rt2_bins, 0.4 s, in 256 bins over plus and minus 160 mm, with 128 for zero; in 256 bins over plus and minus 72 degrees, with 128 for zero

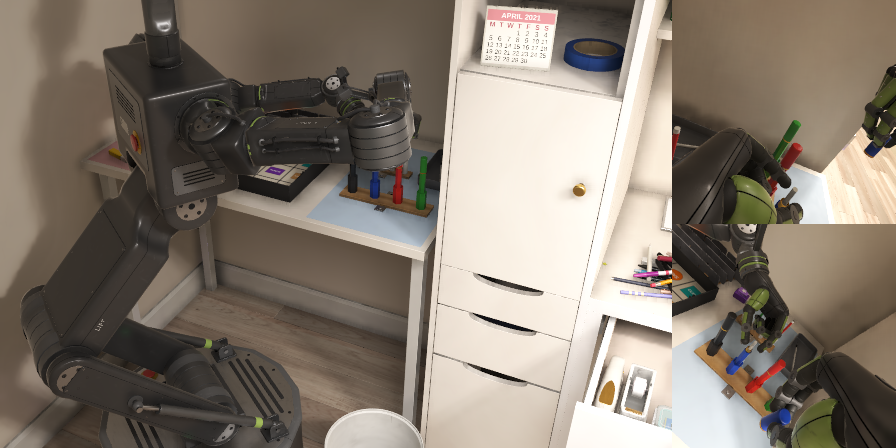R 449 -162 199, -1 0 -100, 71 70 0, 7, tips 16 36 123, 23 58 125, 6 58 125, -10 43 56, -22 42 51. L 495 -28 127, -48 -75 -46, -84 54 0, 7, tips 15 -31 125, 15 -63 125, 6 -43 75, -10 -40 66, -22 -39 60. Base. Camera -402 -1419 1006, 41 73 -55, 87 -49 0

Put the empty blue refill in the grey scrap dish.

0 128 128 128 128 128 128 255 128 128 128 128 128 128 128 128 128 128 128 128 128 128 128 128 127 127 128 128 128 255 129 123 128 129 132 128 128 128 128 128 128 128 128 128 128 128 128 128
